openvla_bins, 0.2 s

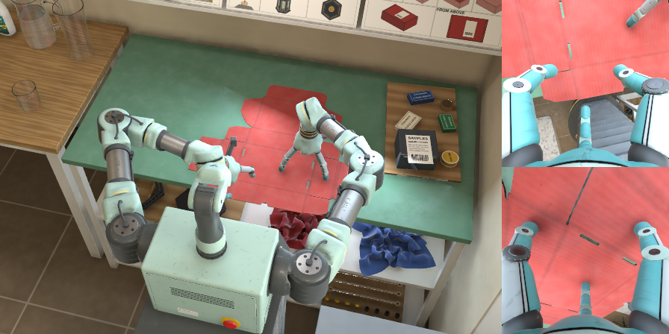R 179 -14 1963, 1 61 79, -25 77 -59, 142, tips 0 -82 146, 72 43 146, -71 42 146. L -50 36 1863, 26 24 93, 95 -22 -21, 93, tips 0 55 147, 48 -27 147, -47 -27 147. Base. Camera 1553, -1 -62 -79

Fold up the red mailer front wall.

128 128 128 128 128 128 255 128 128 128 128 128 128 127 128 128 137 141 146 129 130 130 168 128 128 128 128 128 128 128 128 128 128 128 128
